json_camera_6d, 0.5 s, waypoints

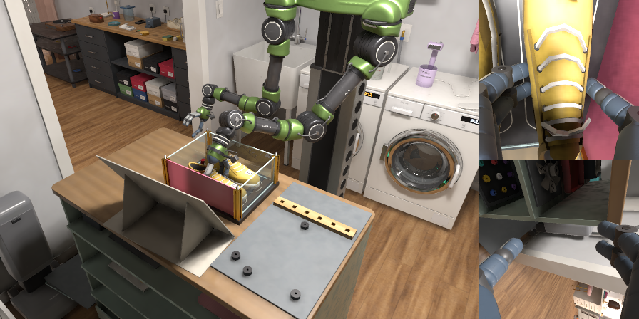R -263 -162 1955, -58 75 -32, -31 -56 -77, 80, tips 0 -49 146, 12 48 147, -12 48 147. L -90 80 1365, -9 89 44, -56 31 -77, 54, tips 0 35 145, 12 -38 147, -12 -35 147. Base. Camera 1748, 0 -83 -55
{"right": {"position": [-0.263, -0.162, 1.955], "rotation": [0.758, 0.347, -0.553, -0.305, -0.561, -0.770], "gripper": 0.080, "thumb": [0.000, -0.049, 0.146], "index": [0.012, 0.048, 0.147], "middle": [-0.012, 0.048, 0.147]}, "left": {"position": [-0.090, 0.080, 1.365], "rotation": [0.822, 0.317, -0.473, -0.562, 0.314, -0.765], "gripper": 0.054, "thumb": [0.000, 0.035, 0.145], "index": [0.012, -0.038, 0.147], "middle": [-0.012, -0.035, 0.147]}, "base": [0.000, 0.000, 0.000]}

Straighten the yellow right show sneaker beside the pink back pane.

{"right": {"position": [-0.263, -0.163, 1.955], "rotation": [0.757, 0.347, -0.554, -0.306, -0.560, -0.770], "gripper": 0.080, "thumb": [0.000, -0.049, 0.146], "index": [0.012, 0.049, 0.147], "middle": [-0.012, 0.048, 0.147]}, "left": {"position": [-0.091, 0.079, 1.364], "rotation": [0.822, 0.317, -0.473, -0.562, 0.314, -0.765], "gripper": 0.057, "thumb": [0.000, 0.037, 0.145], "index": [0.012, -0.040, 0.147], "middle": [-0.012, -0.037, 0.147]}, "base": [0.000, 0.000, 0.000]}
